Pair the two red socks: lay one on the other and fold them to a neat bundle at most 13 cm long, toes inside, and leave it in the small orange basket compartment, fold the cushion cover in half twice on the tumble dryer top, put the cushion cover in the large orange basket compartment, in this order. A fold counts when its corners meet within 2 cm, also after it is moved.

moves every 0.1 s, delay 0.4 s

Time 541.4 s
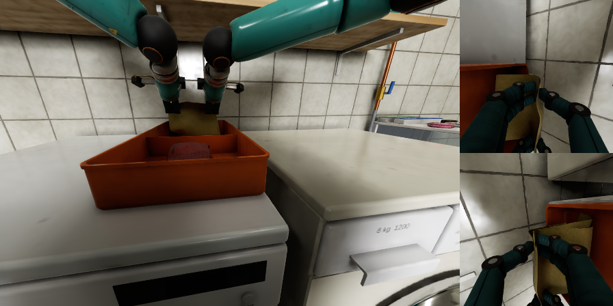C518 R482503390478548585506588452002t500490644i512508645m488509646e564459313 L455502384478548585494413548000t500510644i512493645m488492645e419442286 E490518

hold
hold
L499500500
hold
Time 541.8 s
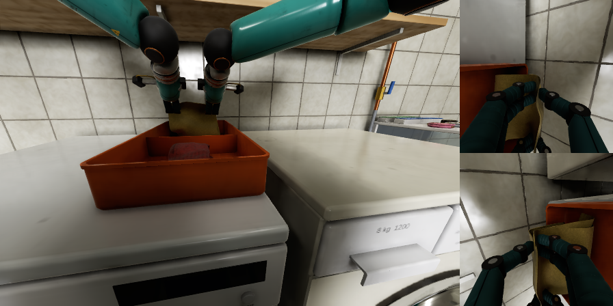C518 R482503390477548585506587452002t500490644i512508645m488509646e564459313 L455502384478548585494413548000t500510644i512493645m488492645e419442286 E490518

R501496500501501499500 L499497501501500499500
R501491500503502498500 L499494502502502498500
R501486500504503497500 L499490503504503497500
R502484501504504497500 L499488503504503497500
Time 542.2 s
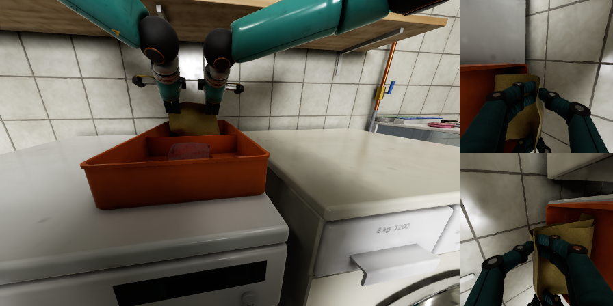C518 R482503390477548585506587452002t500490644i512508645m488509646e564459313 L455502384478548585494413548000t500510644i512493645m488492645e419442286 E490518

R502484503504503498500 L500487505504502498500
R504485505504501499500 L502486506504501499500
R506488506503501500500 L504488506503501500500
R507491506 L505491506502500501500e506496500
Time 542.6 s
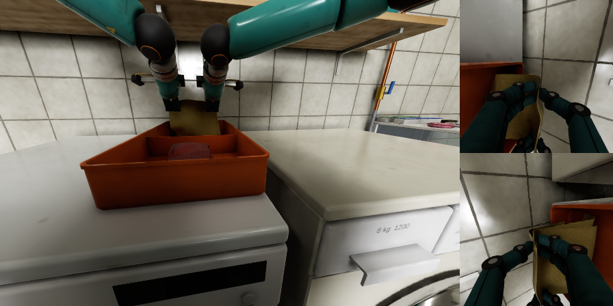C518 R482499390482545587507589455002t500490644i512508645m488509646e562457313 L455499385482545587493411545000t500510644i512493645m488492645e416442285 E490518

R507497504501500501500e506498500 L505497503e508497502
R506503500 L504502499500500501500
R503503497500500501500 L501502496500500501500
R499506494 L498505494
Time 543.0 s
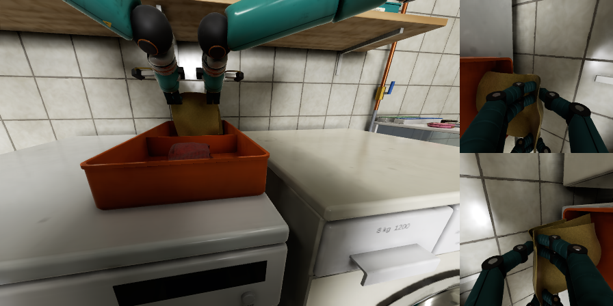C518 R484493392484541590507591459002t500490644i512508645m488509646e563455313 L457493388484541590493409541000t500510644i512493645m488492645e417441285 E490518

R497504492 L495504493
R495503492499500500500 L493503492499500500500
R494502492 L493503491
R493502492499500500500 L492502491499500500500
